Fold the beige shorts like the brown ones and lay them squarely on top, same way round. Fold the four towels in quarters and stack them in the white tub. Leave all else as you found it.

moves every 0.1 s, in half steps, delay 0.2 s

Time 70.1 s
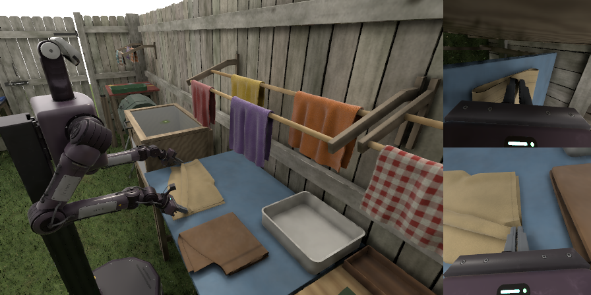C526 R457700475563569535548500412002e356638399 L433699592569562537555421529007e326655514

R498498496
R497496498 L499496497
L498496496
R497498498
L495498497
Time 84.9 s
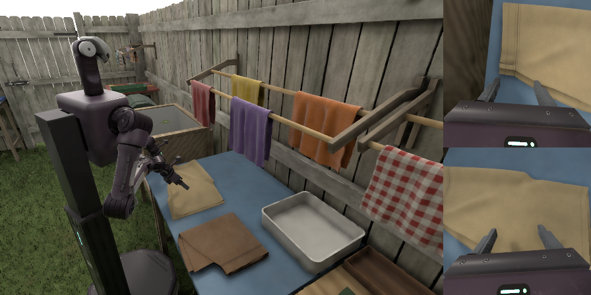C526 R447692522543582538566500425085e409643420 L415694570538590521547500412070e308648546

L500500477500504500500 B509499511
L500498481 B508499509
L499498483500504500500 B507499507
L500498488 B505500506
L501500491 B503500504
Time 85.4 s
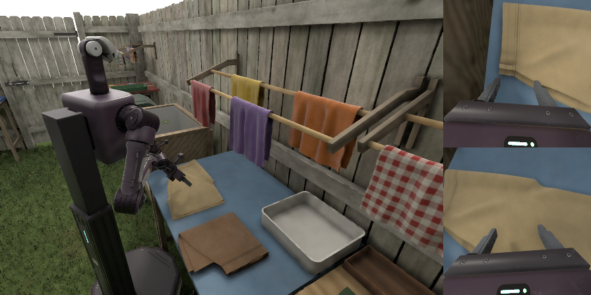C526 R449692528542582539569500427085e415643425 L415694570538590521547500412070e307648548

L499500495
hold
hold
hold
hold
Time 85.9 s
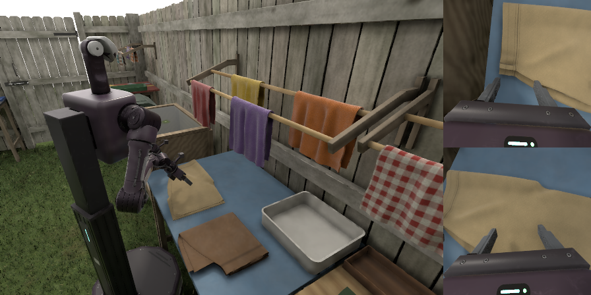C526 R449692529542582540569500428085e415643426 L415694570538590521547500412070e307647548

hold
L502498501
L510494506501500498500e509506489
L522490513504500498500e517512480
L530488520505500496500e526516471
L532486528505500496500e533520464
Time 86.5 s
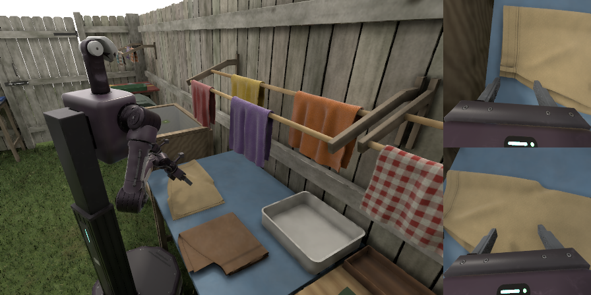C526 R449692529542582540569500428085e415643426 L417694572539589522547501412070e309649546

L529488533504500498500e540520456
L524494535e543516451
L517498534502498501500e544512449
L508504526500498504500e543510451
L500510519497500505500e541508455
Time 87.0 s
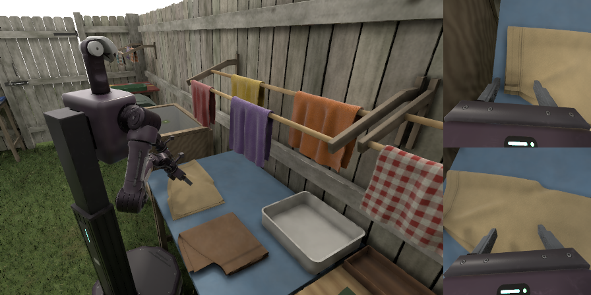C526 R449692529542582540569500428085e415643426 L425692581540589524548502412070e320654533

L495514513494500506500e537504461
L493514508495500504500e527500470
L493510503498500503500e518500481
L494506499499500502500
hold
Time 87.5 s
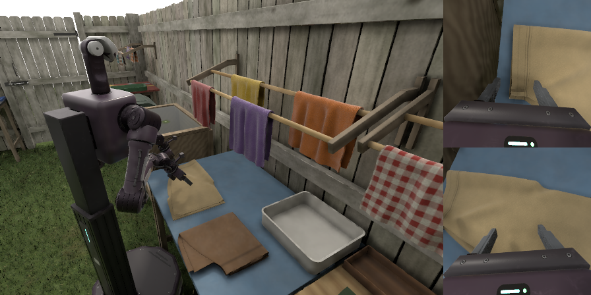C526 R449692529542582540569500428085e415643426 L424695584536591520548500412070e330655523

L498498499500500500500
hold
hold
R529498515495500504495
R557496529489500507491 L499500497500500500497
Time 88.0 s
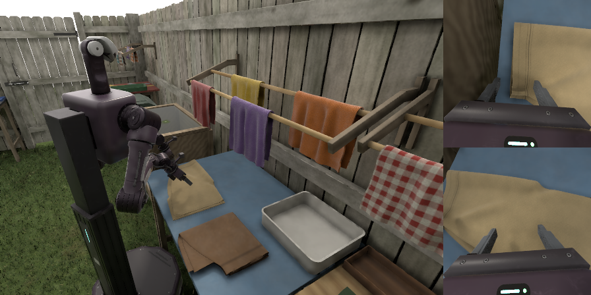C526 R449692529542582540569500428085e415643426 L424696584536591519548500412070e330655522

R567496535487500511500 L500500500
R566496534487502511487
R561496531487502511500
R555498528487500511496 L498498496500500500497
R552498526487500511500
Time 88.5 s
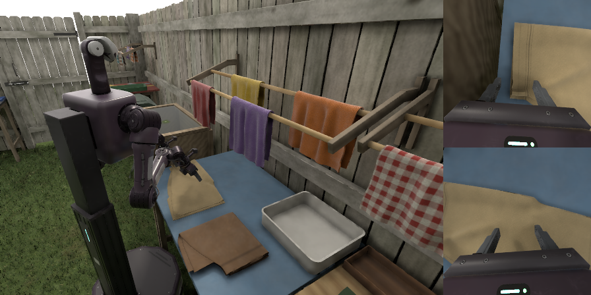C526 R466692538534589529568498427072e424652445 L424696584536591519548500412067e330655522

R548498524488502509496e581502548
R542498523488502509500e566496542
R537498520488500509500e545496541
R521498512491500507500e518498525
R503498502e500500504
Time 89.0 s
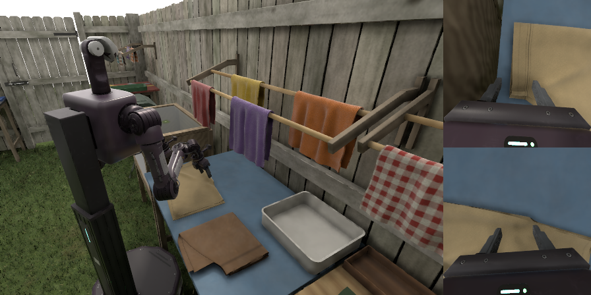C526 R480692545526595518568495427064e442653459 L424696584536591519548500412064e330655522

R499498497500500500496e491502495 L498498499500500500496
R507498504496500502500
R518498513491500507500
R519498511494500506500e504500525 L500500500
R507500504e488502505
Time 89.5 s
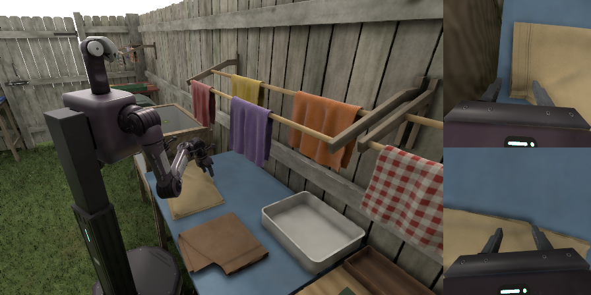C526 R482692547522597513568494427060e445653462 L424695584536591519548500412064e330655522

R497498498500500500500e485502494
Re488502493
R500498504500502500497
R505500524498504503500e495502532
R506502534498504508500e494502541 L499500502500500500497
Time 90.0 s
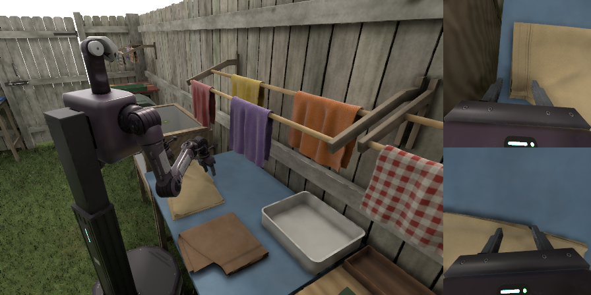C526 R484692548521597511568494427060e442653462 L424695584536591519548500412060e330655522

R504500521e494502526 L499500502500500500497
Re494502506 L498498499
R496498502 L498496496501500498496
R491500532499502502500
R486504566497504505495
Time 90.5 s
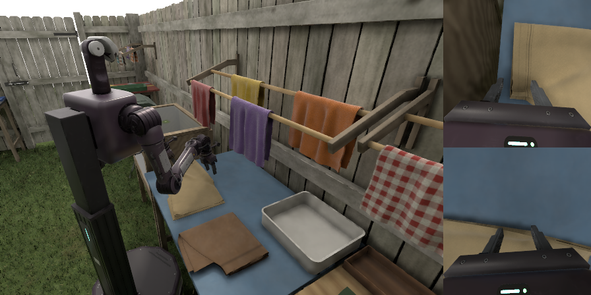C526 R485692553518598510567495426057e441654467 L424696584536591519548500412055e330655522

R478506587497506510500
R471506592497506510500 L499500502500500500495
R466502585498506508500
R463502574498506508496
R462502564499508506500
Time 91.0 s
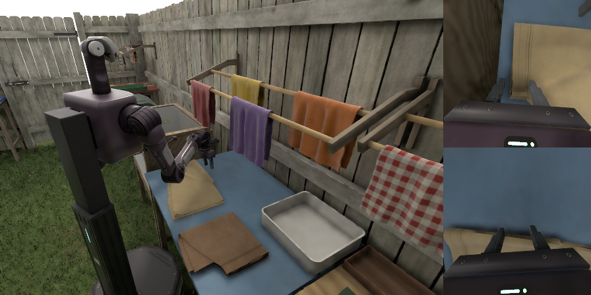C526 R479694575511599505563497422052e442649489 L424696584536591519548500412050e330655522

R460502555499510506500 L499498497500500500496
R456504551499510506500
R456504543499510506500
R471500525e490488524
R490498506500502500497e499498502
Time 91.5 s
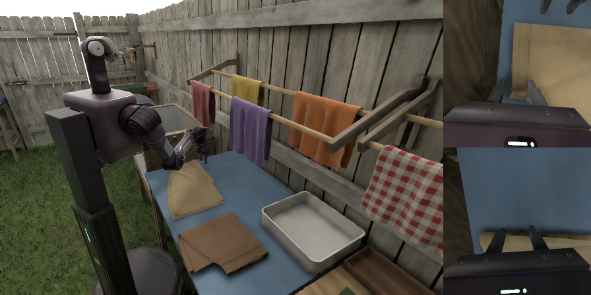C526 R468696590505600502556499417048e438643504 L424696584536591519548500412046e330655522

Re503502495
R502498497502500501496 L499500497500500500497
R485500510501502503500e498496508
R459502527497508505500
R460502525498508503500
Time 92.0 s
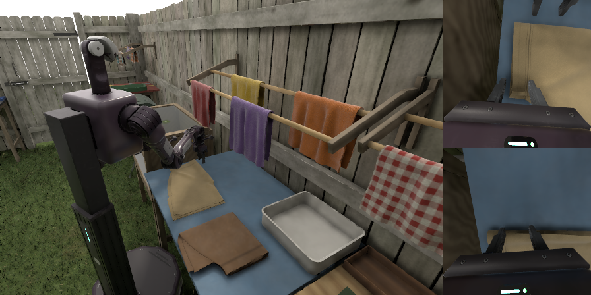C526 R465696592504600502555500416044e438643504 L424696584536591519548500412046e330655522

R478500513 L498498499500500500497
Re506498501
hold
hold
Re509496505
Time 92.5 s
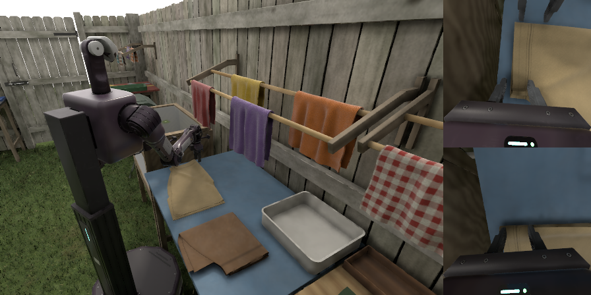C526 R460696596503600501552499414044e437641507 L424696584536591519548500412043e330655522

R498498499499500502497
R480500507498504503500
R451502520500508504500e491482527
R454502519501506503500
hold
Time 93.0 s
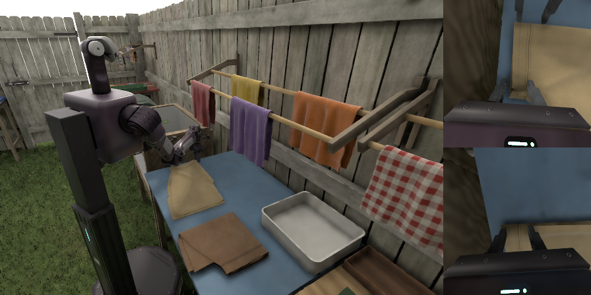C526 R455697598501600500549500413041e437640509 L424696584536591519548500412043e330655522

R497498498499502502500
R502498497
hold
hold
hold
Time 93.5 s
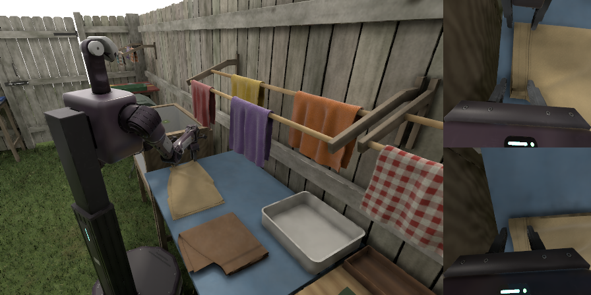C526 R453697599500600500547500412041e437638511 L424696584536591519548500412043e330654522

hold
hold
R499498495
hold
R499498497
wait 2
R500508500497500498503 L508508498497500498500
R502518501491500495505 L517518499491500495503
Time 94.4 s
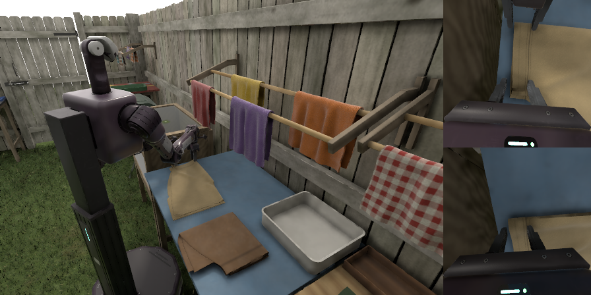C526 R453697599500600500548500412041e437639511 L424696584536591519548500412043e330654522

R503520502490500494500 L519520500490500494500
R504516500491500495500 L513518498491500495500
R502514497 L505514499
R499512497 L501514498498500499500
R498512496 L499512497
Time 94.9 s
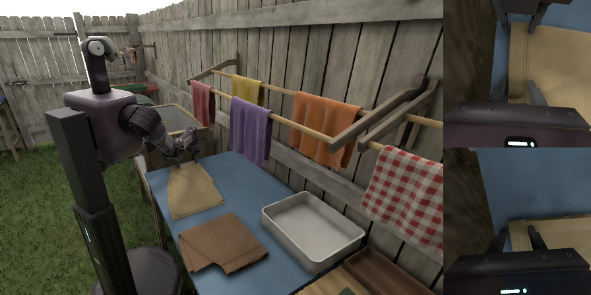C526 R454702600504600492547491412046e439634515 L427701584539591513548491412046e338654517

R499510497 L501512498
R499510497 L500510500
R499508497 L500508500
hold
hold
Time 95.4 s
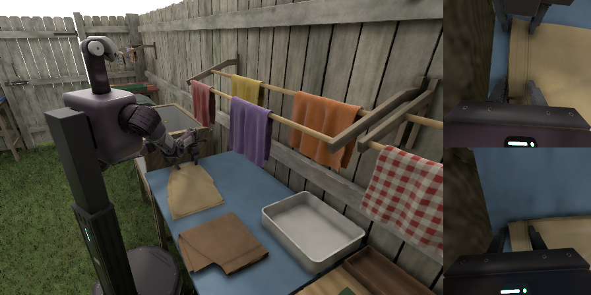C526 R453705600504600492547491412046e439634516 L428704584540591512547491412046e338654517

R499502497500500500496 L498504499499500502496
hold
hold
hold
hold
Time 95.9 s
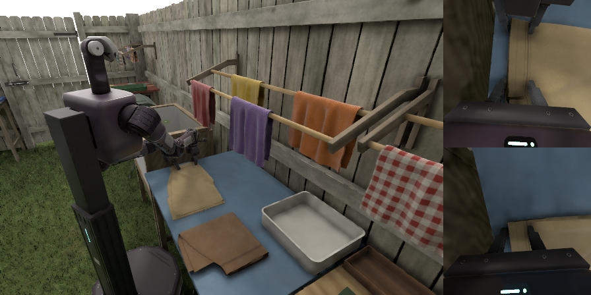C526 R454705599504600492547491412043e439634516 L428704584539591512547491412046e339654517

hold
hold
L499502497
R498502499500500500495 L499502497500500500496
hold
hold
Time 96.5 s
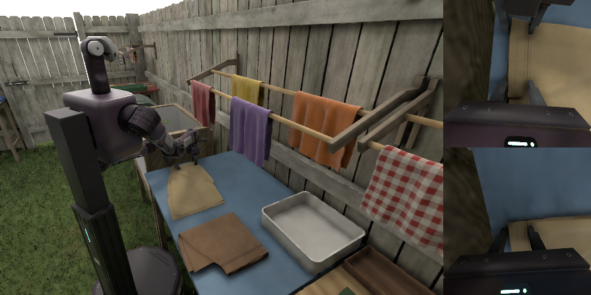C526 R454705600505600492547491412043e439633516 L428704584540591512547491412038e339654517

hold
R498502499502500501496 L498502499500498500495
hold
hold
R498504499502500501495 L498504499502500501496
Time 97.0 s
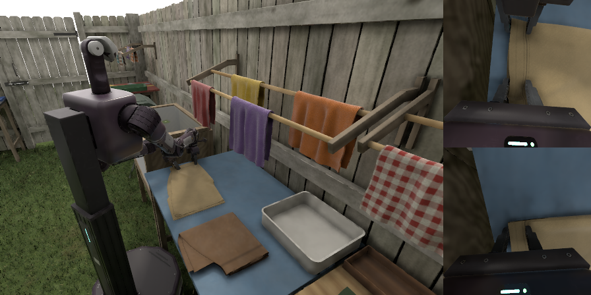C526 R454705600505600492547491412034e439633516 L428704584540591512548491413034e338654517

hold
hold
R499504497500500500495 L498504499499500502495
hold
R499504497
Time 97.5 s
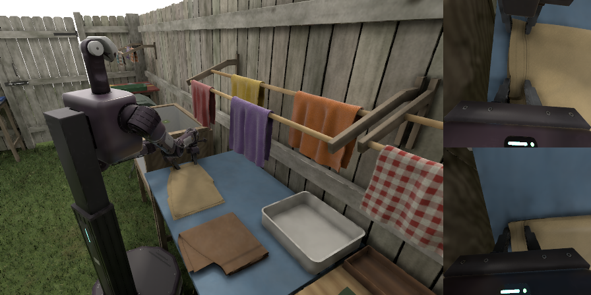C526 R454705600505600492547491412027e439633516 L428704584540591513548491413026e338654517

R499504497502500501495 L498504499500500500495
hold
hold
R499504497499500502495 L497504498501500503496
hold
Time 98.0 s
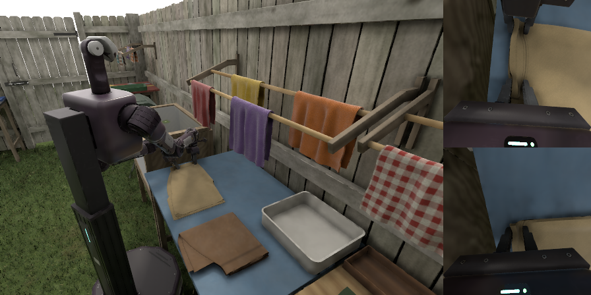C526 R454705600505600492547491412023e439634516 L428704584540591512548491413022e339654517

L498506499
R498504499502500501495 L498506499500500500494
hold
hold
R499506497500500500492 L497506498499500502493
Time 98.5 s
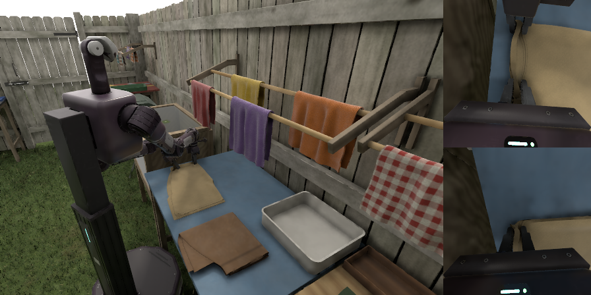C526 R454705600504600492547491412015e439633516 L428704584540591513548491413015e338654517

R499506497500500500492 L497506498499500502493
R498506499500498500495 L497508498499500502495
R498506499500498500495 L497508498499500502495
R499506497502500501495 L497508498499500502495
hold
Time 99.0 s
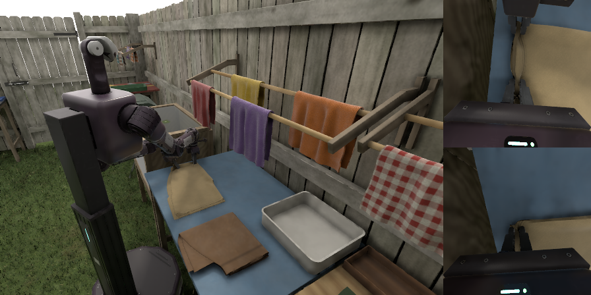C526 R454704600504600492548491413009e439633517 L428703584540591512548491413010e339654517

R499508497
R499510497500500500500
hold
hold
hold
hold
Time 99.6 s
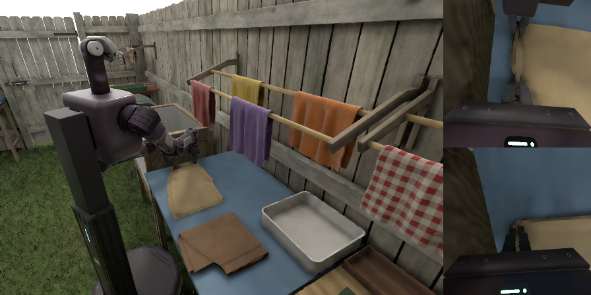C526 R453704600504600492547491412007e439633516 L428703584540591512547491412008e339654517

hold
Re509494505
Re515490509
Re517486510
Re516482512
Re517478515
Re518476517
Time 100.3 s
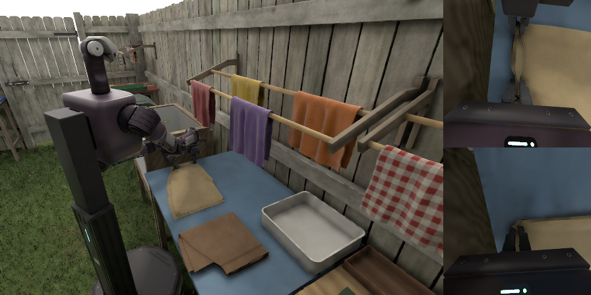C526 R453704600504600492548491412007e442630518 L428703584540591512548491412008e339654517

R499502497503500502500e515488506 L496502500502500504500
R500492496508500502500e510510487 L497492498507500504500
R501482494511500504500 L499484495511500504500
R503476490511500504500 L500478493512500503500
R503474490512500503500 L500474493512500503500
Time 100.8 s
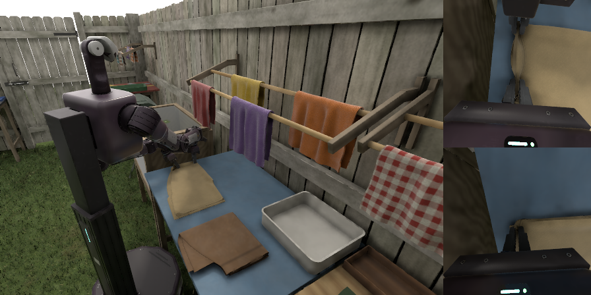C526 R454702599503600497548496412004e445631517 L428702584538591517548496412007e334655520

R502472492512500503500 L500476493512500503500
R503472490511500504500 L501476494512500503500
R505474491511500504490 L502478492512500503500
R505476491514500504500 L502476492514500504500
R503476490519500504500 L502476492519502504500
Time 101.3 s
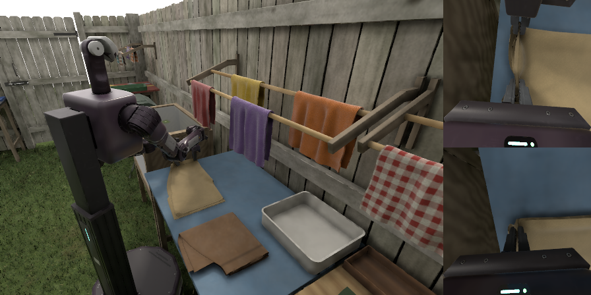C526 R455695597499600507547507412004e443637510 L429695583536589527548507412007e326654532

R503476490522500506500 L503476490520502505500
R504474489521502508500 L502476489522502506500
R503474490521502508500 L503474490524502507500
R503476490523502509500 L503476488522502506500
R504478489524500507500e498516471 L504478486522502506500
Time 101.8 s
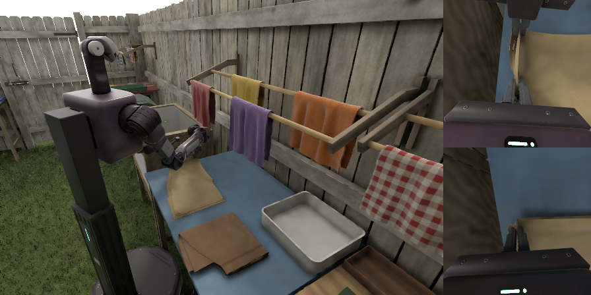C526 R456689595493596526546526415003e439644502 L430689581533584544546527415007e323648559

R504478489522500506500 L503478483521502508500
R504478489521502508500 L504480486523502509500
R503480490523502509500 L503482488524502507500
R503482490523502509500 L500482488522502506500
R503484490519502507500 L500484488519502507500
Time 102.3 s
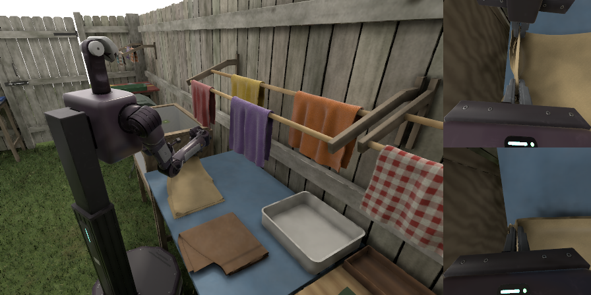C526 R457683593486588545542546422003e436649494 L431684578528574560542547422007e338631583

R502486492518502506500 L500486488517502507500
R502486492518502506500e505508473 L500488488517502507500
R502486492519502507500e508508470 L502488489517502507500
R502488492518502508500 L501488491517502507500
R502490492518502508500 L501488491519502507500
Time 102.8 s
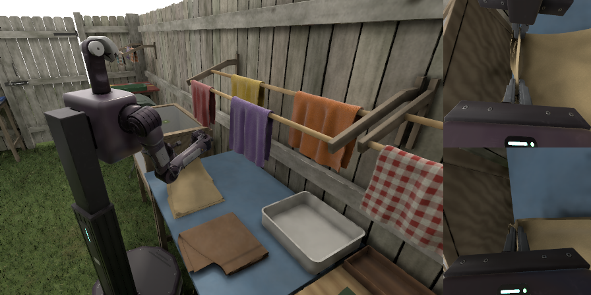C526 R457680590482578560537562431003e435652485 L432680576525565572538562431007e353620588

R501492494518502506500 L500490493519502507500
R501494494514500504500 L499492495513502505500
hold
L498498496
hold
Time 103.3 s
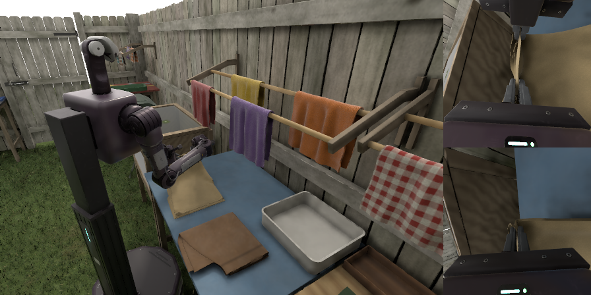C526 R458678589478569569534572439003e433653480 L432678575524556579533572439007e361615588

hold
hold
hold
L497498498 B498497500
B494490500
B489480500
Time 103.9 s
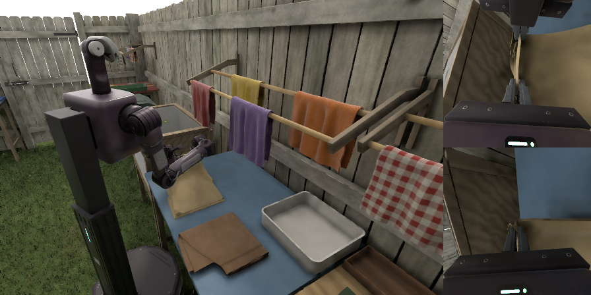C526 R458678588478569569534572439003e433653480 L432679574524557579533571438007e362616588

B484470500
B480462500
B476455500
B473450500
B470446500
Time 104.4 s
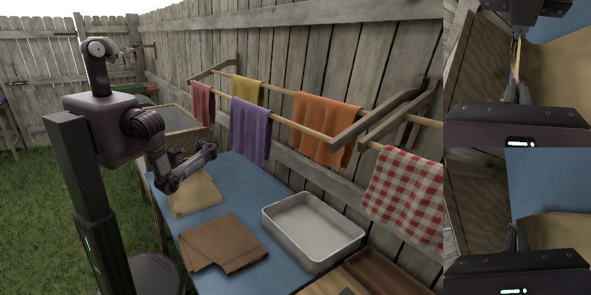C526 R467678571478569569534572439003e442653463 L441678557524557579533572439007e371615570

B469443500
B468442500
B469442501
B470444501
B472448500
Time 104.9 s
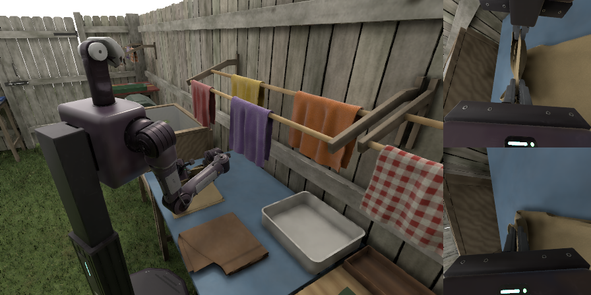C526 R483678540478569569534572439003e458653431 L457678525524556579533572439007e387615539

B474453500
B477459500
B481466500
B486475500
B492484500
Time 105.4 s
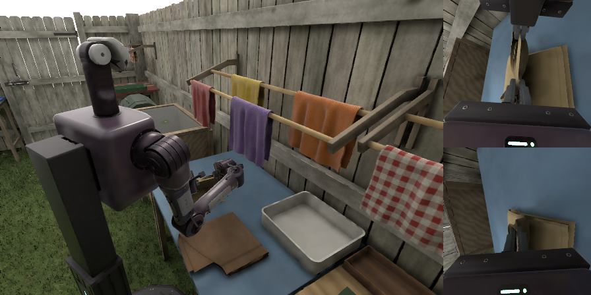C526 R497678513478569569534572439003e471653406 L471678499524556579533572439007e399616514

hold
hold
hold
hold
hold
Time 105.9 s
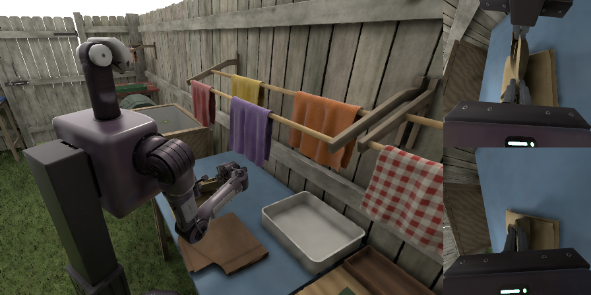C526 R498678512478569569534572439003e474653403 L472679497524557579533572439007e401616510

hold
hold
hold
hold
hold
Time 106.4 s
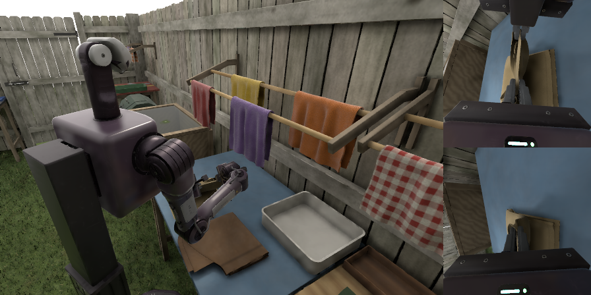C526 R499678511478569569534572439003e474653402 L472678497524557579533572439007e402616510

R498498499 L498498499
hold
R500500496 L500500493
R505504487502500501500 L504504486
R511508478 L508508479502500501500
R512512477502500501500 L509510477503500502500
